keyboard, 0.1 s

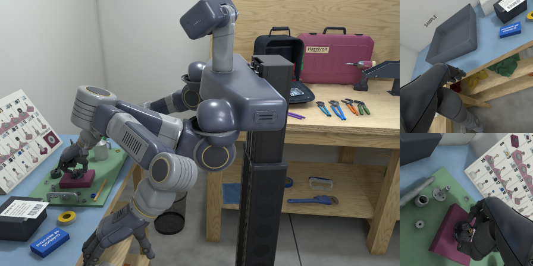R -460 645 1032, -2 98 19, -100 -2 -2, 10, tips 18 29 106, 18 64 108, 7 44 70, -10 42 61, -21 40 55. L -160 517 505, 0 100 0, 100 0 9, 96, tips 15 12 123, 21 -106 124, 4 -106 125, -13 -107 122, -28 -104 102. Base. Camera 699, 0 42 91, 100 -1 0

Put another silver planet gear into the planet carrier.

R> r4 middle 0 1 1 little 0 -1 1
